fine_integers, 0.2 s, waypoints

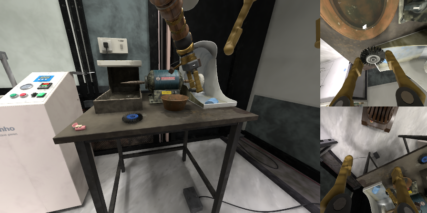R 431 9 219, 0 0 -100, 0 100 0, 100. L 682 192 100, 22 -27 -93, 77 64 0, 58. Camera 164 51 179, 79 52 -32, 55 -83 -1
43061,933,21876,-4,-31402,32,10000,68187,19178,9951,11958,25385,-2221,5821

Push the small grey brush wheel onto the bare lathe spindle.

43056,935,21875,-7,-31412,24,10000,66969,20608,10425,10742,25712,-2967,4497
